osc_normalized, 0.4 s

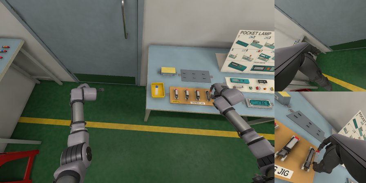R 391 -619 867, -5 -12 -99, 88 -47 1, 30, tips 15 15 125, 23 75 126, 5 45 67, -12 42 59, -27 39 53. L 663 219 833, 3 20 -98, -93 -34 -10, 96, tips 15 12 123, 26 -105 124, 5 -106 125, -16 -106 122, -40 -102 103. Base. Camera 218 -18 1644, 40 -12 -91, -29 -96 0

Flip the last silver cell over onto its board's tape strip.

[0.025, 0.055, -0.004, -0.414, 0.162, -0.002, 0.69, 0.000, 0.000, 0.000, 0.000, 0.000, 0.000, 0.000, 0.000, 0.000, 0.000, 0.000, 0.000, 0.000, 0.000, 0.000, 0.000, 0.000, 0.000, 0.000, 0.000, 0.000, -1.00, 0.000, 0.000, 0.000, 0.000, 0.000, 0.000, 0.000, 0.000, 0.000, 0.000, 0.000, 0.000, 0.000, 0.000, 0.000, 0.000, 0.000, 0.000]
